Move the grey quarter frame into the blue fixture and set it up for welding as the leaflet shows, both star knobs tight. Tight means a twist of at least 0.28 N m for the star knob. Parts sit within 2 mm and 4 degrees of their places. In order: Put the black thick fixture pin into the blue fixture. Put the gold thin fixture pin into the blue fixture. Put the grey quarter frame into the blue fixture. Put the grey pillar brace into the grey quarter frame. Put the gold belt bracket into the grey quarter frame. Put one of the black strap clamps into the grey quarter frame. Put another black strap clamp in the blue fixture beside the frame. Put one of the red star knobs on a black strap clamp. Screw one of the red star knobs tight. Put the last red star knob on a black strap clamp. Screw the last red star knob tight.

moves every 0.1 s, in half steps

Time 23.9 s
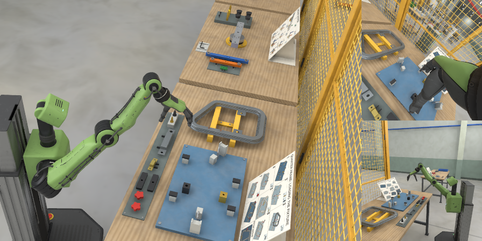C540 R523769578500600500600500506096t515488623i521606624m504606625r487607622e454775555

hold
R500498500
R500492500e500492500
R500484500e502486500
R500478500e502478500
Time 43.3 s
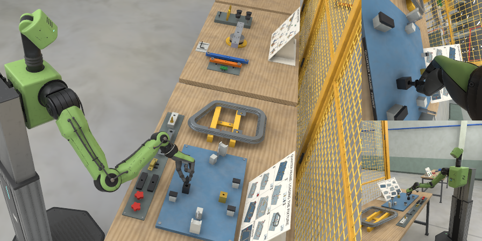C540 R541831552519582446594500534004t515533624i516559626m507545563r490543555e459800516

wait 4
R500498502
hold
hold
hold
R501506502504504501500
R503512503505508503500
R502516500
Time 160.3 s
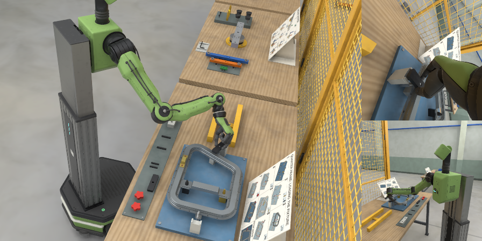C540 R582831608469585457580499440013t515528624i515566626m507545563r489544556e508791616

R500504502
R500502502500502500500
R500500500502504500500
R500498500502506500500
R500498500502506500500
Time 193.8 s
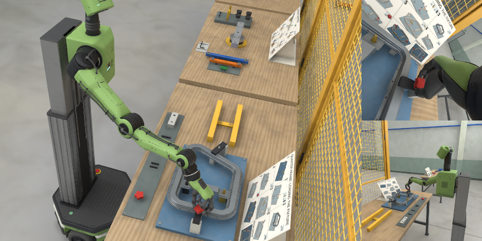C540 R553826508489597477586498449028t515524624i524565625m506570626r489543556e476775571

R499498496525540482500
R497498494525544480500
R496498496523546478500
R494498497522546477500
R494498497518542478500
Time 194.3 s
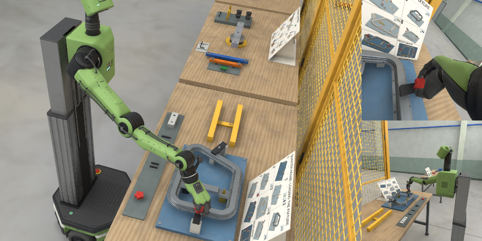C540 R553826508504600500559498419028t514524624i524564625m506570625r489543556e476773569

R496500498513532482500
R497500500509522489500
R497500500504512493500
hold
hold
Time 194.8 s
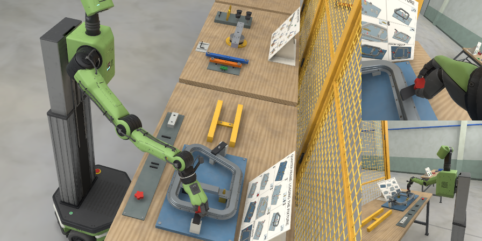C540 R553826508512599505547498412028t514524624i524564625m506570625r489543556e474776569

Rt503513497i499496499m500492498
Rt501504499i500499499m500497499
Rt500499500i500501500m500501500
Rt499498500i500502500m500502500
Rt500497500i500503500m500503500
Rt500496500i500504500m500504500
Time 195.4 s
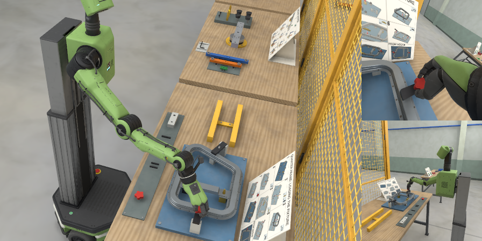C540 R553826508512599505547498412033t514522624i524567625m506572625r489543556e474776569

Rt500493500i500513500m500508500r500498504
Ri499511500m500505500r501497506
Rt501497500i499507500r501498507
Rr500499506
R503498503500496503500
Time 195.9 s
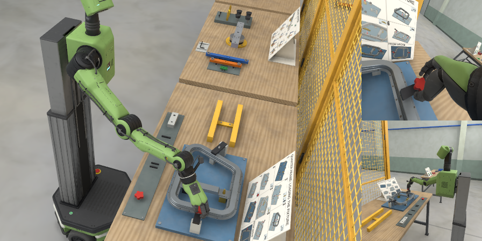C540 R553826508512599505547499412048t515515624i524579625m506578625r490540564e474776569

R514500509494474514500r500500503
R526500516487454521500
R535500522488460514500
R532500522493478501500
R512500516496496498500
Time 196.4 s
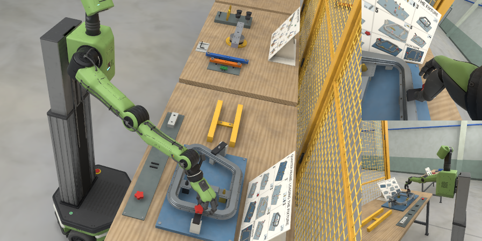C540 R559826512502600499569497427048t515515624i524579625m506578625r490540566e481765571

R488502511500506500500
R473502512503510503500
R471498513503510503500
R477498502503508503500
R482500487501508501500
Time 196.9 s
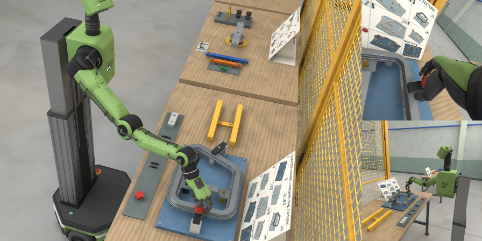C540 R554826513500600500563500422050t515515624i524579625m507582626r490540566e475778572

R477500475501510501500m500496499
R466502472500512500500m499495499
R460502477500514500500i500499500m499494499
R458502490501512501500i499495500
R463500507501510501500i498491500m500499500
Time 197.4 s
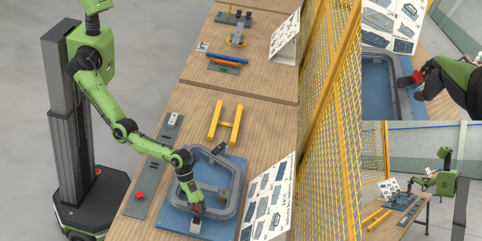C540 R546826509500600500555500416052t515515624i525587625m506577625r490540566e471781569

R471502513501508501500i498488500m500501501
R489502491i499485499
R507502463500500500500i500486499m500501500
R528500460499492499500i500491499
R538502473496486496500i500502500
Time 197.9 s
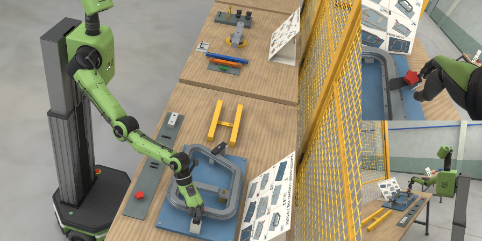C540 R547826503501600500556499417044t515515624i523572625m506578625r490540566e472777567

R540500490495484494500i501506501
R535498500495484494500
R529496511497486497500
R523498522499490499500i500501500
R528498524497492497500t504502500
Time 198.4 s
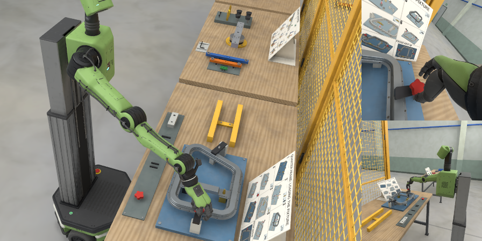C540 R554826505504600497565495424051t511512624i524578626m506578625r490540566e479764568

R531498518493492493500t505504500
R532498505489494485500t506506500
R528500501489494485500t506509500
R515502516500496500500t504511500
R499502537512498516500t502510500
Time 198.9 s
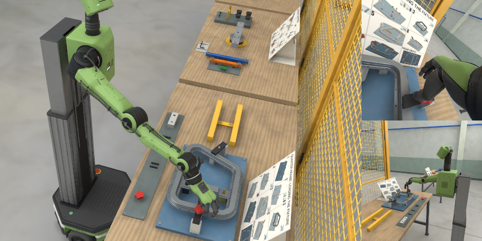C540 R561826509508599494569490428046t518517624i524578626m506578625r490540566e480767570

R488500534514502517500t500504500
R479500522508508509500t498498500
R473500515504510504500t497496500
R470500515504510504500
R476498501503508503500
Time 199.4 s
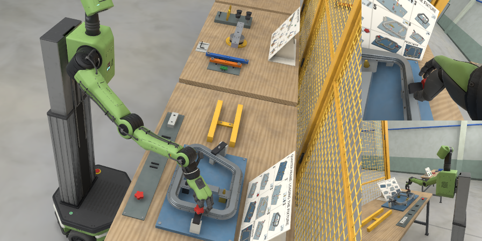C540 R555826514501600500564499423049t515516624i524578626m507581626r490540566e476777572

R481500485501508501500m500499500
R473502474501510501500
R463502472500512500500m499495499
R458502479500514500500m498494499
R459502492501514501500m498494499
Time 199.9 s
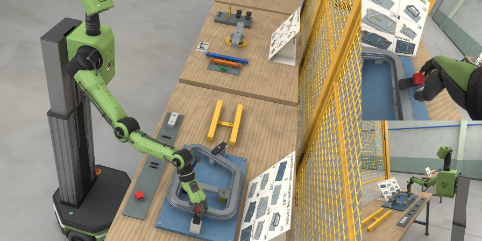C540 R548826509500600500556500417051t515515624i525585626m506578625r490540566e472780569

R463502507501510501500i498491500m499495500
R473500512500508500500i499492499m501500500
R489500488i499489499m501502500
R508500459500498500500i499489499
R527498458499492499500i500495500
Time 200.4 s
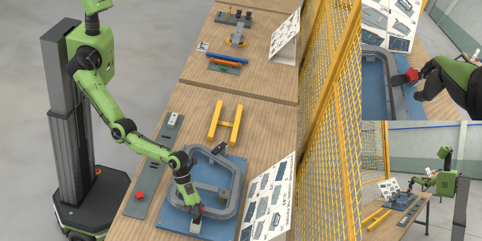C540 R545826504500600500553500415046t515515624i523574625m506578625r490540566e470780568

R538502476496486496500i500502500
R541500491493484493500i501505500
R537496498493484493500
R528496509497486497500
R522498521500490500500
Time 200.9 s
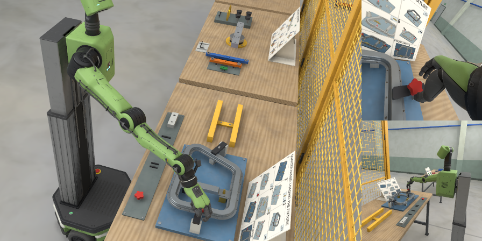C540 R553826503504600497564495423050t511513624i524578625m506578625r490540566e479765567

R526500522497492497500
R531500518493492493500t505503500
R532500508489494485500t507506500
R530500502489494485500t507509500
R515502516500496500500t505512500
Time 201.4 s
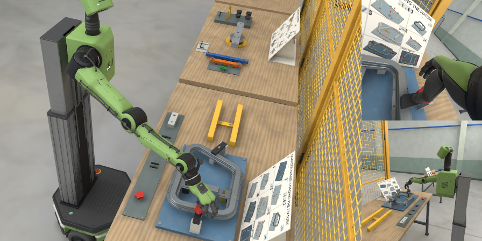C540 R561826507511599491568486428052t517511624i524578625m506578625r490540566e480767570

R500500535512498516500t502511500
R488500534514502517500t500505500
R479498522508508509500t498498500
R471500516505510506500t497496500
R470500515504510504500
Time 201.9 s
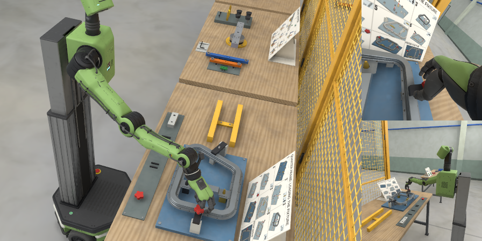C540 R556827513501600499566499425046t516517624i524578625m506578625r490540566e478774572

R477500499503508503500
R481502485501508501500
R473502474500510500500
R463502472500512500500m498495500
R458502479501514501500m498494500
